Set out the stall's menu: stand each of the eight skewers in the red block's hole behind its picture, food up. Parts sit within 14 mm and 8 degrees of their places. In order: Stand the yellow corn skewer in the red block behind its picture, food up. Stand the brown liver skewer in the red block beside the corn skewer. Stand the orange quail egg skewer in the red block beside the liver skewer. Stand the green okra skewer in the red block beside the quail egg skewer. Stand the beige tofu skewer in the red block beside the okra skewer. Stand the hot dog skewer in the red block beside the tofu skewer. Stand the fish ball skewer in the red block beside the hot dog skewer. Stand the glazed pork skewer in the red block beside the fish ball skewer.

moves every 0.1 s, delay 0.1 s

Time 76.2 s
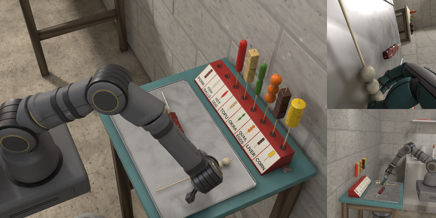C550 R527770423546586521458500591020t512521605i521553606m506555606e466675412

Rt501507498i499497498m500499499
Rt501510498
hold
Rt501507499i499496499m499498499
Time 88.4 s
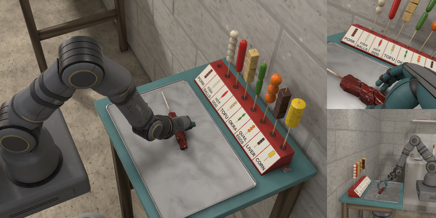C550 R505770458493591540596494528037t513514604i520564606m505565605e453659416

R500502500
Rt500504500i500496500m500497500
Rt500506500i500493500m500495500
Ri500493500m500495500
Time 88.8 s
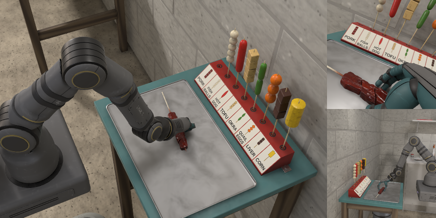C550 R504770458494591540596494528031t513517605i520560606m505562605e453659416

Rt500505500i500493500m500495500
Rt500499500i500498499m500495500
Rm500495500
Rt500505499i499495499m500499499
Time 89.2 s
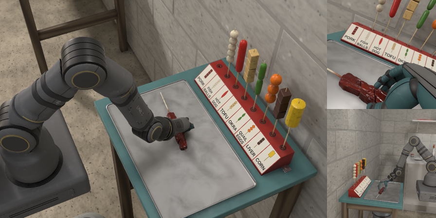C550 R504770458494591540596494528027t513517605i520556605m505557606e453659416

Rt501510498i499494499m500499499
Rm500500499
Rm500499499
Rt500507499m500498499
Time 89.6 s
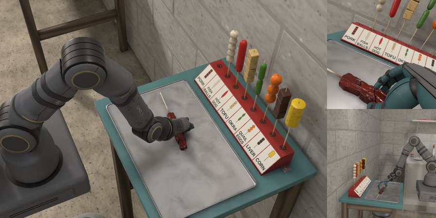C550 R504770458494591540596494528025t513519604i520556606m505558605e453659416

hold
hold
R501491502
R503480505
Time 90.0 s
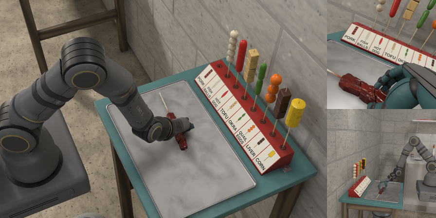C550 R504770458493591540596494528025t512519604i520555606m505558605e453659416

R506464514498499499500
R509451524494496497500
R513444535484491492500
R515443542475485487500
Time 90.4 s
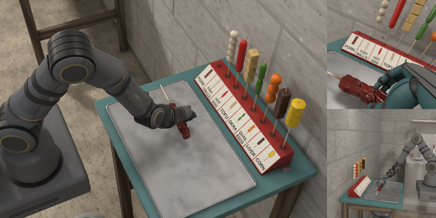C550 R507757464495594535594493532025t512519604i520555606m505558605e445653417

R516444548470481483500t502507499
R516446551468479480500
R518447554469478478500
R519449556469478476500
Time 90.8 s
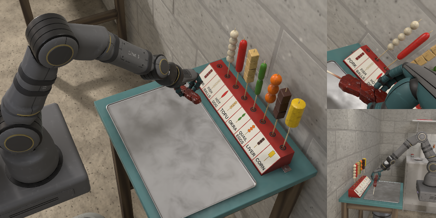C550 R513740479510599502583490555025t512519605i520555606m505558605e437649425

R520452557471477474500
R521455557472477472500
R523459556473477470500
R525464554474478468500
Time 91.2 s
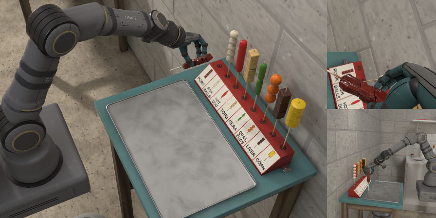C550 R520725497541588477563490577025t513519605i520555606m505558605e437652434

R526471550475479466500
R527478545477481465500
R528485538480483466500
R529492531483486470500
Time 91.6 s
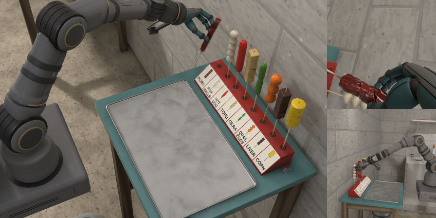C550 R530716511575559470542494591025t513519605i520555606m505558605e439658445

R528498521488491479500
R525503513494495487500
R518504505
hold
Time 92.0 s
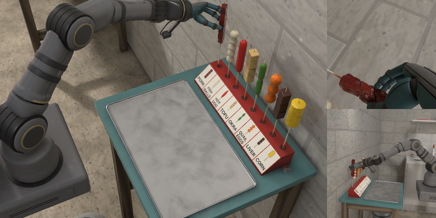C550 R538715518587540471533496594025t513519605i520555606m505558605e442665451

Rm500499500
hold
hold
hold
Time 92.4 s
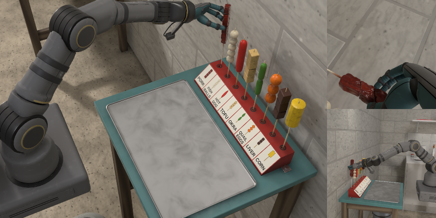C550 R539716518587540471533496594025t513519605i520555606m505558605e442666452

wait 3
R500503499499500502500
R500506499499500503500
R500510499
R500511499
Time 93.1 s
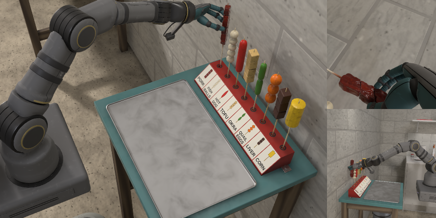C550 R539718518586542471533497594025t513519605i520555606m505558605e443666452

R500509499
hold
hold
hold
